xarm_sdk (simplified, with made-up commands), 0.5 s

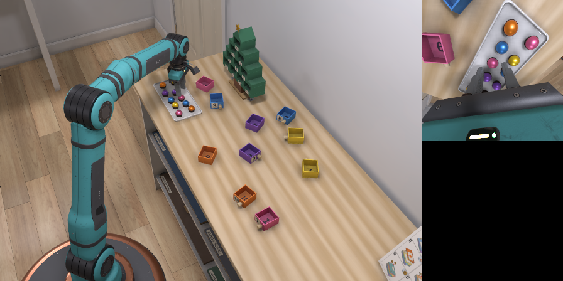R 737 292 59, 0 0 -100, -88 -48 0, 40. Base. Camera -168 -968 1322, 45 54 -71, 75 -67 -3
arm.set_servo_cartesian([736.7, 291.5, 58.9, -179.9, -0.2, -61.6])
arm.set_gripper_position(306)
base.move(0.0, 0.0, 0.0)

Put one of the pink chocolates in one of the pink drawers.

arm.set_servo_cartesian([736.6, 292.3, 26.8, -179.9, -0.2, -61.6])
